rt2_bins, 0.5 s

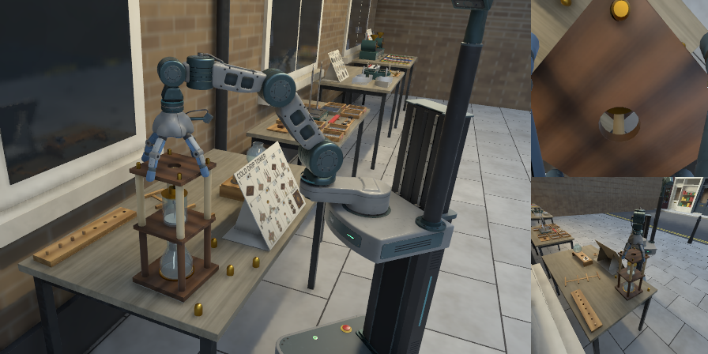R 652 -124 376, 0 0 -100, 76 65 0, 160, tips 0 -102 153, 102 0 152, 0 102 152, -102 0 153. Base. Camera 895 1017 835, -39 -84 -39, -92 40 6

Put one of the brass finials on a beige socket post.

0 128 128 147 128 128 128 0 128 134 131 122 128 131 128 123 131 134 128 131 128 128 128
